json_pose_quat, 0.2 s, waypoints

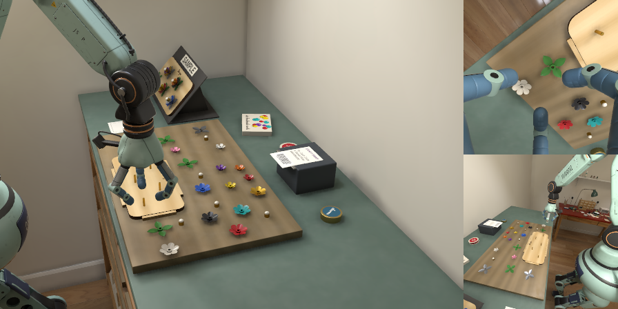R 324 -250 125, 0 1 -100, 90 43 0, 52, tips 0 -35 137, 29 17 136, -29 17 136. Base. Camera 172 -1209 761, 30 82 -49, 94 -33 1
{"arm": {"position": [0.324, -0.250, 0.125], "rotation": [0.002, -0.536, -0.844, -0.003], "gripper": 0.052, "thumb": [0.000, -0.035, 0.137], "index": [0.029, 0.017, 0.136], "middle": [-0.029, 0.017, 0.136]}, "base": [0.000, 0.000, 0.000]}

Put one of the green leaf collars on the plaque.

{"arm": {"position": [0.348, -0.250, 0.087], "rotation": [0.002, -0.579, -0.815, -0.003], "gripper": 0.044, "thumb": [0.000, -0.032, 0.137], "index": [0.025, 0.015, 0.135], "middle": [-0.025, 0.015, 0.135]}}
